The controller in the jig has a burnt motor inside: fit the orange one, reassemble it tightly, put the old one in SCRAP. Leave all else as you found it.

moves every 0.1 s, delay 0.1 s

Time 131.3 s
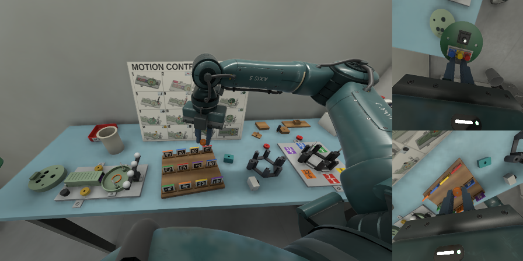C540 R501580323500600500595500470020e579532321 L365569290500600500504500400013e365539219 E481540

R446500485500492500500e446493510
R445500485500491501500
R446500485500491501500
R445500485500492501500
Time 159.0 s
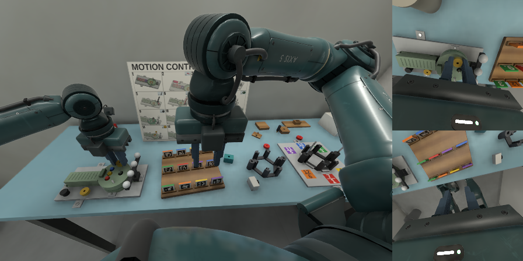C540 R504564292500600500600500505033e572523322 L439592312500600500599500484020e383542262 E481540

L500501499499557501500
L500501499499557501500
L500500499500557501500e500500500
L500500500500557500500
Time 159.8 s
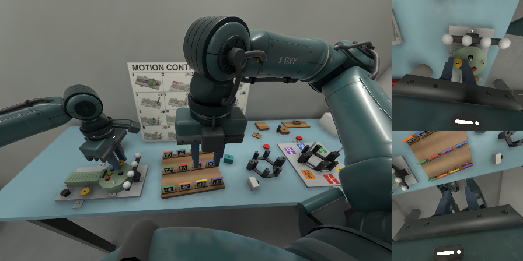C540 R504565292500600500600500505033e572524322 L439593312500600500478500402020e383543262 E481540

L500500500500558500500
L500500500500558501500
L500500500500558501500e500500501
L500500500500557500500
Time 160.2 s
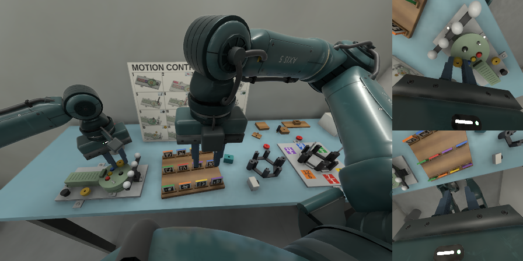C540 R504565292500600500600500505033e573524322 L439593312500600500413500450020e383544262 E481540

L500500500500557500500
L500500500500556501500e500499501
L500500500500557501500
L500500500500554501500
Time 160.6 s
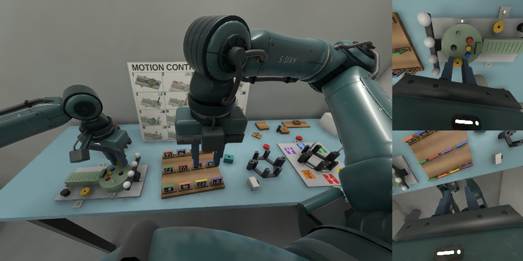C540 R504565292500600500600500505033e573523322 L439593312500600500404500528020e383544262 E481540

L500499500500534500500
L500499500500514500500
hold
hold
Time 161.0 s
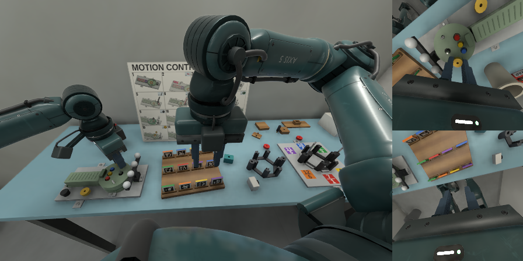C540 R504565292500600500600500505033e572523322 L439593312500600500424500565020e383544262 E481540

L500500500500497500510
L500500500500490500508
L500500500500472500500e501497502
L500500500500454500500
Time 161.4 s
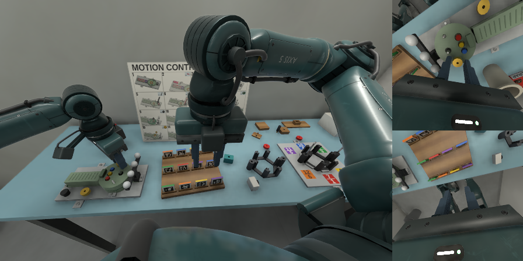C540 R504565292500600500600500505033e572524322 L439593312500600500418500557028e383544262 E481540

L500500500500444500500
L500500500500442500500e500499501
L500500500500441500500
L500500500500441500500
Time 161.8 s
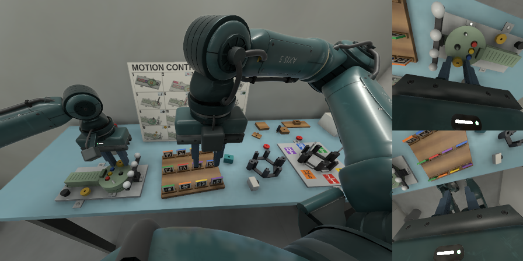C540 R504565292500600500600500505033e572524322 L439593312500600500402500482028e383544262 E481540

Re500501500 L500500500500441500500e500498500
L500500500500441500500
L500499500500441500500
L500500500500441500500
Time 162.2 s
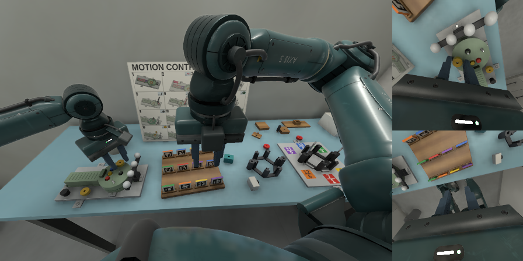C540 R504565292500600500600500505033e572524322 L439593312500600500448500414028e383543262 E481540

L500500500500442500500e500498500
L500500500500442500500
L500500500501441500500
L500501500501441500500e500498499
